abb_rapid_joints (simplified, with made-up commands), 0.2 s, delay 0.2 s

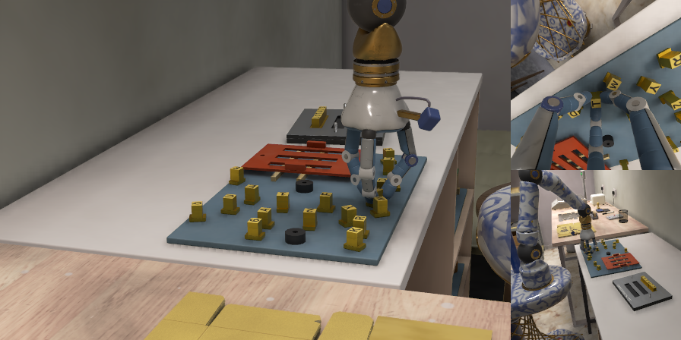R joints -35 9 -7 126 2 45 -2, 360 163 31, 0 0 -100, 88 47 0, 12, tips 0 -15 146, 12 8 146, -11 6 145. Torso joints 461. Base. Camera 165 1185 395, 32 -90 -31, -94 -33 -3
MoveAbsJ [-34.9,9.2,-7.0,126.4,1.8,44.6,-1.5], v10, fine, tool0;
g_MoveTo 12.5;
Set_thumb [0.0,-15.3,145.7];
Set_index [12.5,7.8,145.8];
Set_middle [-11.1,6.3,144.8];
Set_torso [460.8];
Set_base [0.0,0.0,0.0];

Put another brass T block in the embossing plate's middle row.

MoveAbsJ [-34.9,6.5,-7.1,124.7,1.2,49.0,-0.3], v100, fine, tool0;
g_MoveTo 0.0;
Set_thumb [0.0,-10.8,143.6];
Set_index [8.3,4.2,143.5];
Set_middle [-7.7,4.4,143.2];
Set_base [0.0,0.1,0.0];
